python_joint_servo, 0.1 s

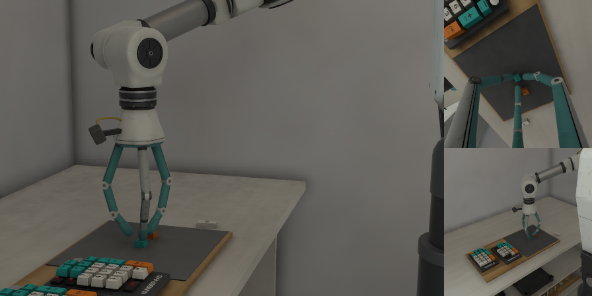R joints 80 45 -103 94 -101 71 -65, 491 -169 40, 0 0 -100, 46 -89 0, 25, tips 0 -19 199, 16 9 200, -16 9 200. Torso joints 395. Base. Camera 138 891 399, 20 -96 -20, -98 -20 1
arm.servo_j([1.388, 0.778, -1.791, 1.649, -1.755, 1.231, -1.134])
arm.gripper.move(0.025)
arm.move_thumb(0.000, -0.019, 0.199)
arm.move_index(0.016, 0.009, 0.200)
arm.move_middle(-0.016, 0.009, 0.200)
torso.move(0.395)
base.move(0.000, 0.000, 0.000)

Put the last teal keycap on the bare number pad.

arm.servo_j([1.377, 0.777, -1.794, 1.647, -1.769, 1.215, -1.125])
arm.move_index(0.017, 0.009, 0.200)
arm.move_middle(-0.017, 0.009, 0.200)
